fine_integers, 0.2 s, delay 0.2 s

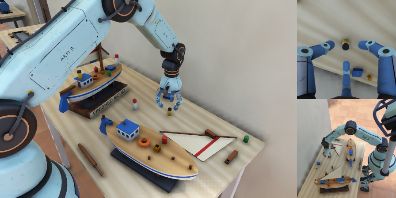R 566 70 66, 0 0 -100, 0 100 0, 57, tips 0 -37 146, 31 18 146, -32 18 146. Base. Camera 7 -449 614, 53 63 -57, 76 -65 -1
56577,7050,6618,-14,-31374,-1,5721,0,-3689,14649,3147,1846,14649,-3166,1804,14634,0,0,0

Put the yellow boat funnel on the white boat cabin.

56623,6864,5012,-14,-31386,38,3940,0,-2489,14649,2147,1246,14649,-2166,1204,14634,3,2,0
